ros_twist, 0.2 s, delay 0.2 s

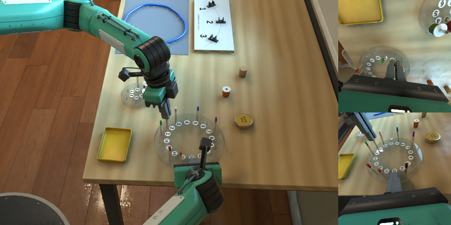R 690 -3 35, 2 79 -61, 100 -2 0, 0. L 633 150 70, 15 -8 -99, 44 90 0, 5. Camera 575 -606 918, 6 67 -74, 100 -9 0

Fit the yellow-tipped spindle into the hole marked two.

right_twist: {linear: {x: 0.000, y: 0.000, z: 0.000}, angular: {x: 0.00, y: 0.00, z: 0.00}}
right_gripper: {position: 0.000}
left_twist: {linear: {x: 0.000, y: 0.000, z: 0.000}, angular: {x: 0.00, y: 0.00, z: 0.00}}
left_gripper: {position: 0.022}
